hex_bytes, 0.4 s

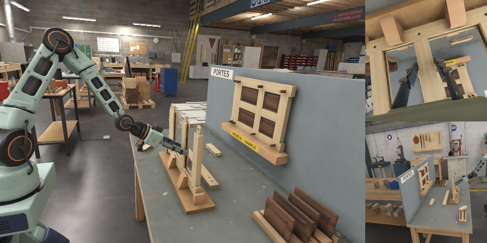R 12 397 857, 83 49 27, -31 0 95, 52. Base. Camera 564, 1 30 95, 100 -4 0

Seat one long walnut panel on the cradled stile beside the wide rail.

7FE809771800800800917800800800
